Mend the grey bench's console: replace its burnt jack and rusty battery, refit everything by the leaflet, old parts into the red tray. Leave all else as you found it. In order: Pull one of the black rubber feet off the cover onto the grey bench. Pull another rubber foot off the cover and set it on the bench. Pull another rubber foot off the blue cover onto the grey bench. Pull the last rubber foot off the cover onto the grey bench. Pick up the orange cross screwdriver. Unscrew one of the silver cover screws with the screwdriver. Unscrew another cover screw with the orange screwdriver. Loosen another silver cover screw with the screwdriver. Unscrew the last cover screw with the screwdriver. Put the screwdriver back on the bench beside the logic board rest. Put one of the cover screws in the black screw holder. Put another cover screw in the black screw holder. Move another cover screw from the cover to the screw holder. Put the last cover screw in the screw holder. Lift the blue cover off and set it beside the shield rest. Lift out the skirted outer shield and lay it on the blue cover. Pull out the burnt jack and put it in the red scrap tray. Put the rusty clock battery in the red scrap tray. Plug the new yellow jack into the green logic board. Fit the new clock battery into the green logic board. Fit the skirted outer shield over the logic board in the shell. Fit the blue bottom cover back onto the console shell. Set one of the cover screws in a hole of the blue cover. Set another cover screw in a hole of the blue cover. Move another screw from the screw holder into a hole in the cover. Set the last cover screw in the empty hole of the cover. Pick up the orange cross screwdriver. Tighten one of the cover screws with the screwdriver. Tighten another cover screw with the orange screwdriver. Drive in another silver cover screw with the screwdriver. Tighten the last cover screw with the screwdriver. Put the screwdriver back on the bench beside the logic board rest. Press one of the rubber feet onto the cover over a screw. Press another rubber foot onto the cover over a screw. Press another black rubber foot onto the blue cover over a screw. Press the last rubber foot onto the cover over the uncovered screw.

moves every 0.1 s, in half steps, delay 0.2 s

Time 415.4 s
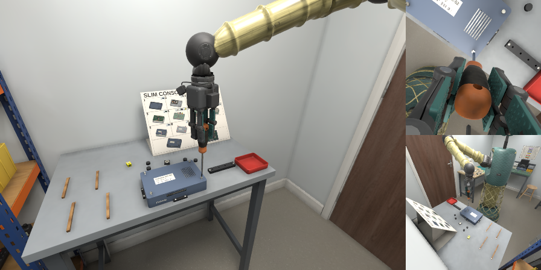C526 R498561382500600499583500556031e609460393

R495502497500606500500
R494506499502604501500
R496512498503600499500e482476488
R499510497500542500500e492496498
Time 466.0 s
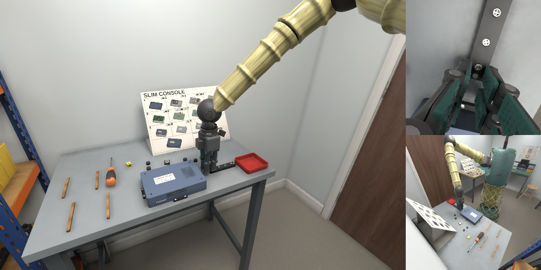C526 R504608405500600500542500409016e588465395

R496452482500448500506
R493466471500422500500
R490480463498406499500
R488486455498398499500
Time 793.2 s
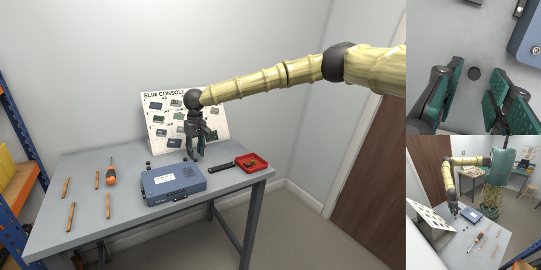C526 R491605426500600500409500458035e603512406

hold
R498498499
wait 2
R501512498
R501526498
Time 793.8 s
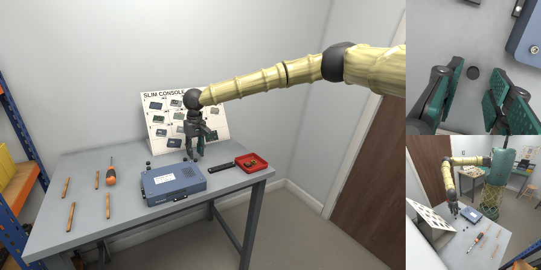C526 R490605426500600500409500458035e603512406

R501530498
R501524498
R501514498
R501508498
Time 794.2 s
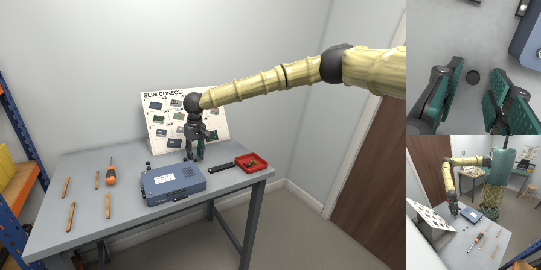C526 R491610426500600500409500458035e602514406

R500504500
hold
hold
R501498498500500500465
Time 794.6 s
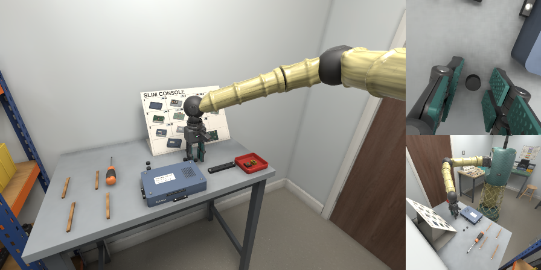C526 R491612426500600500409500458035e602515406

hold
hold
R498500499
hold
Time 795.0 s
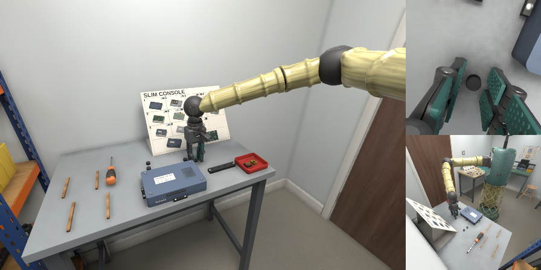C526 R491612426500600500409500458013e602514406

hold
hold
hold
hold
hold
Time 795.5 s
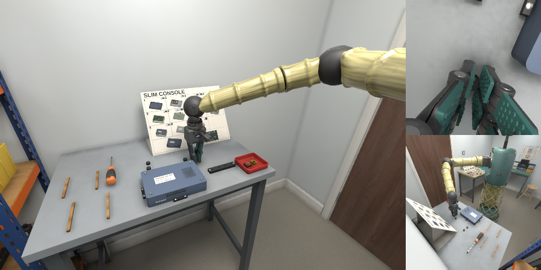C526 R491612426500600500409500458009e602515406

R501500498
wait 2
R500478500
R501456498
R500436487
R503434465e519478499
R504452429e519488499
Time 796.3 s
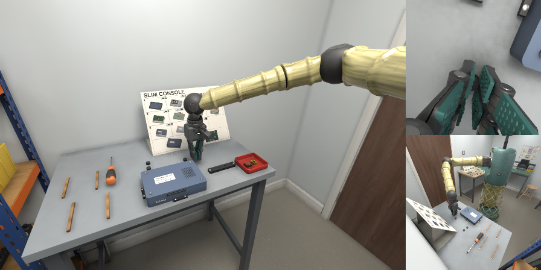C526 R491606426500600500409500458009e604511406

R508480396
R506494386
R506498395
R506502412
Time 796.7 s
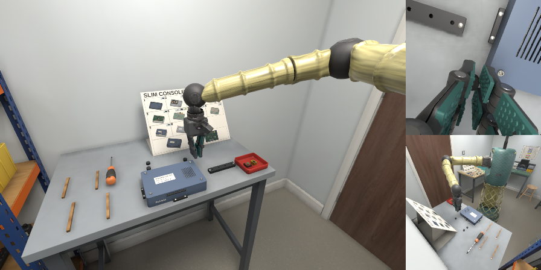C526 R492598409500600501409500458009e608509405

R505506430
R503504461
hold
R499500497
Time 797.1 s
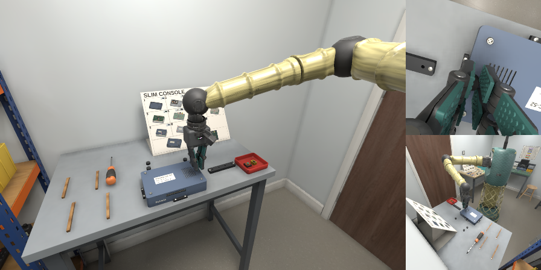C526 R494598392500600501409500458009e608508405

hold
R500500496
R504504484492500498500
R511506472485500494500
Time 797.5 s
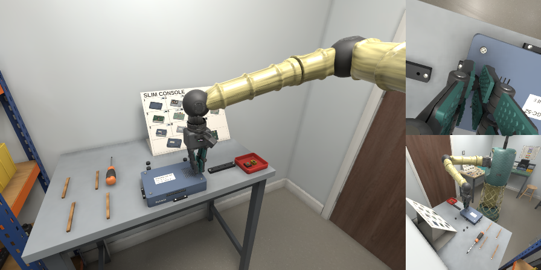C526 R494598391500600500409500458009e608508405

R514508469484500492500
R512508473484500492500
R509508478e502514501
R506504485496500498500
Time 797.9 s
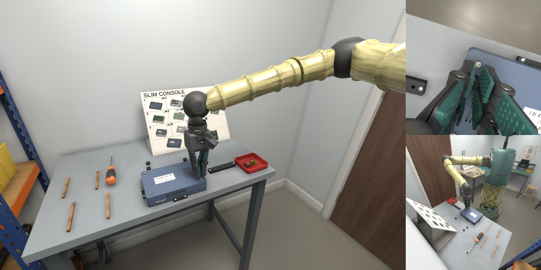C526 R496600386504599491409500457009e607509405

R503502490
R502502492502500501500
R501502494509500505500
R501502494516500508500
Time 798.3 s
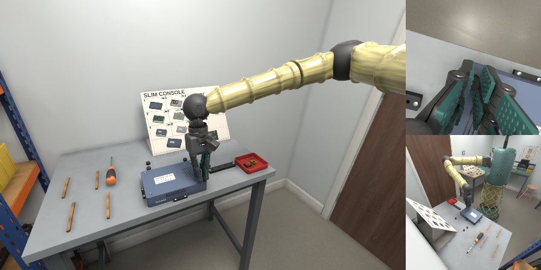C526 R497601383506599488409500458011e608511405

R501504494516500508500
R500506496512500507500
hold
R501506498502500501500
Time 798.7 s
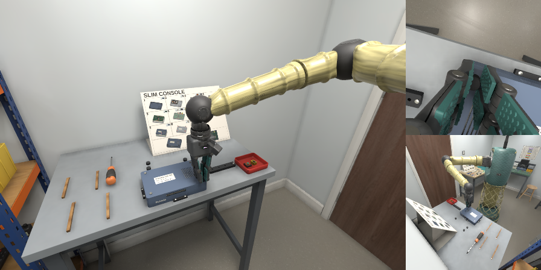C526 R497601383501600498409500458012e610510405

hold
hold
R501510498
R501514498
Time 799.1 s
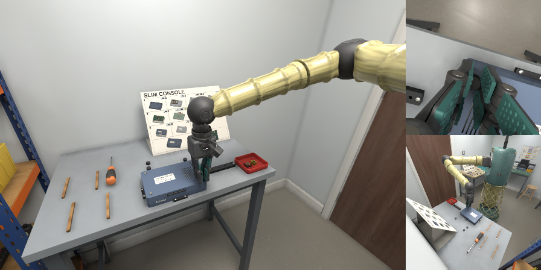C526 R497601382499600500409500458012e610510405

R501522498
R501530498
hold
hold
hold
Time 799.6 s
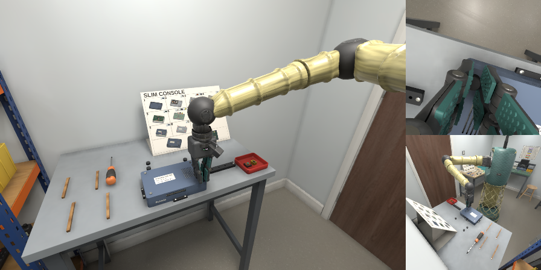C526 R498601383499600501409500458012e610510405

R499518497
R499510497
R501504498
R501498498
R499494497
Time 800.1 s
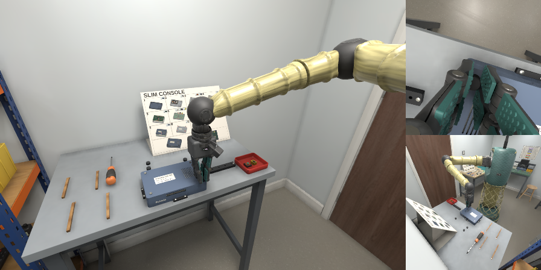C526 R498601383500600500409500458012e610510405

R499492497
hold
R499492497
hold
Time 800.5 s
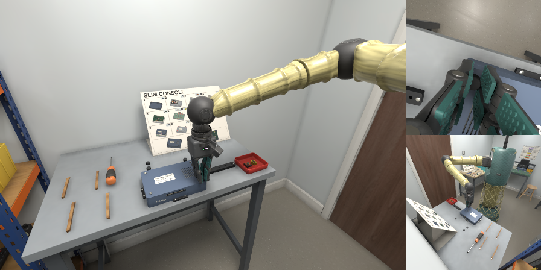C526 R497601383500600500409500458012e610509405

hold
R501500498
R501504498500500500516
hold
hold
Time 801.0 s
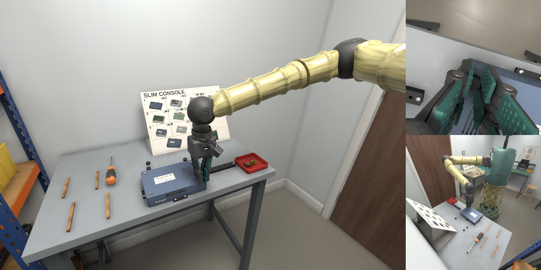C526 R498601383500600500409500458017e610509405

hold
hold
R499488497
R497476501
R492470514
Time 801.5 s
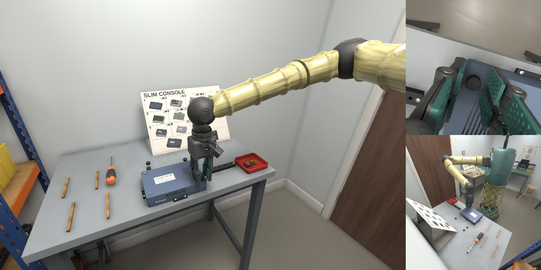C526 R498601382500600500409500458028e610509405

R487472529500500500506
R478476554e491496500
R469482576e479498500
R459490594e470504502
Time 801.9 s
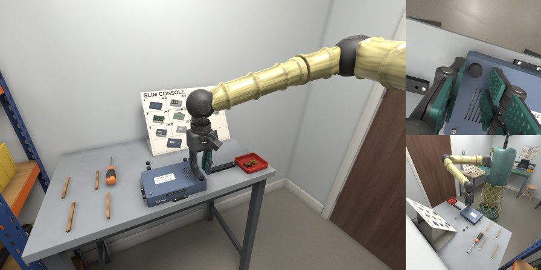C526 R496595387500600500409500458033e610507405

R455494603
R455504605
R457514602
R460524592
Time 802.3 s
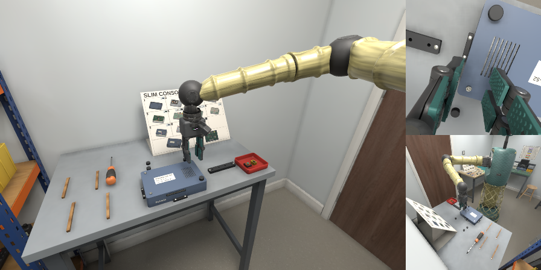C526 R487593408500600499409500458034e602507405

R468534578
R482544547
R493550517
R498534504
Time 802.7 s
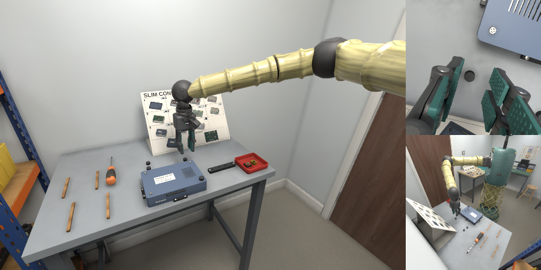C526 R480598425500600499409500458034e594509405

hold
hold
hold
R500514496
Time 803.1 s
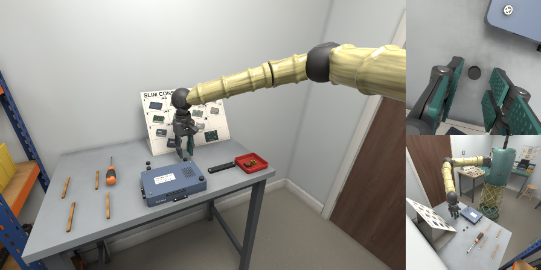C526 R479605428500600500409500458034e591512405

R500526496e497518501
R500530496
R499522497
R501516498
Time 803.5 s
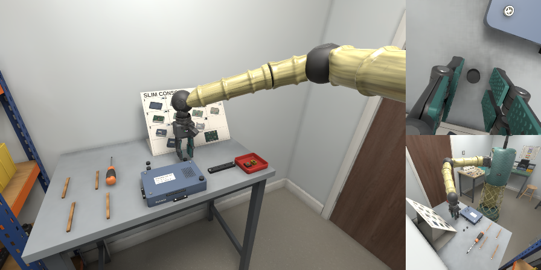C526 R479608427500600500409500458034e591515405

R500510500
hold
hold
R501498498500500500466
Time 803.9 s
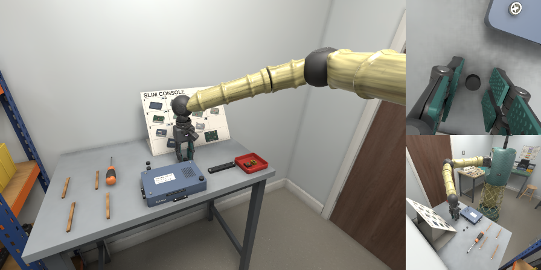C526 R479612427500600500409500458034e591516405

hold
hold
hold
hold
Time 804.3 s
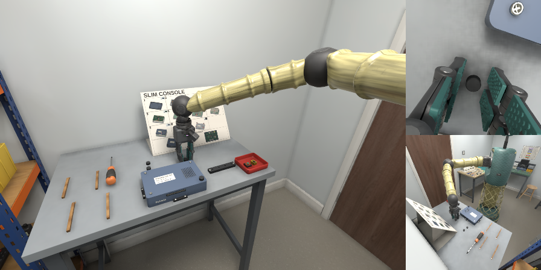C526 R479612427500600500409500458013e591516405

hold
hold
hold
R498484499
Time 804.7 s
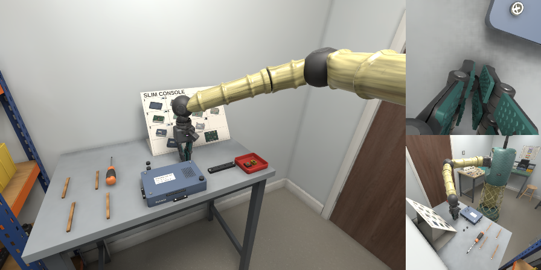C526 R479612427500600500409500458009e591516405

R498466499
R498448499
R501442494
R505448478
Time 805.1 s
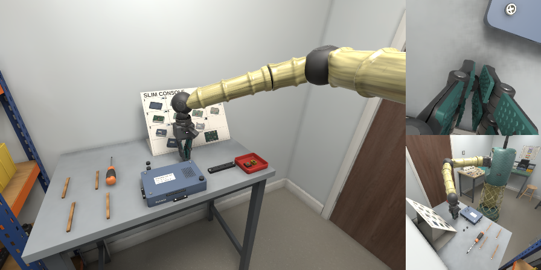C526 R479606427500600500409500458009e592513405

R513466459
R514484453
R512498456
R505504473
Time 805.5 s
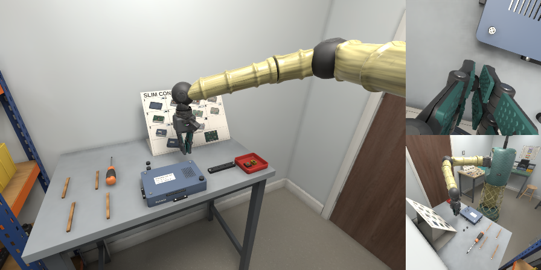C526 R481598420499600500409500458009e596509405

hold
hold
hold
R508502481493500496500
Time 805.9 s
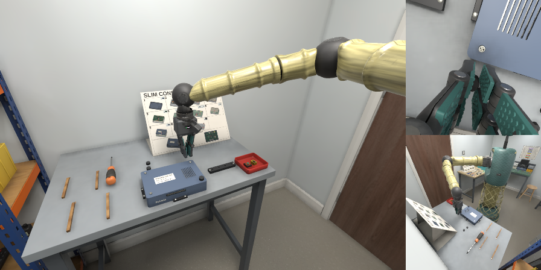C526 R482598417500600500409500458009e597509405

R515506467488500493500
R517508468484500492500e504514500
R514508474484500492500
R509508480489500494500
